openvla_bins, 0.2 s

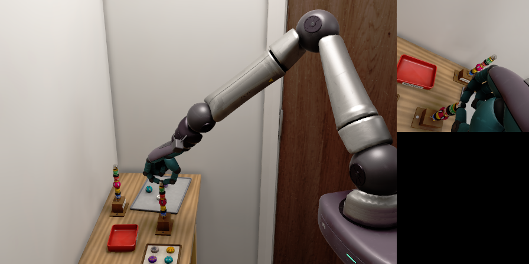R -100 145 1355, 2 91 41, -94 -12 31, 2, tips 18 34 107, 19 58 108, 7 44 73, -9 41 66, -21 39 59. Base. Camera 829, -2 -91 -41

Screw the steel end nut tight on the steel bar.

128 128 128 128 128 128 6 127 120 130 126 136 131 128 128 128 128 128 128 128 128 128 128 128 128
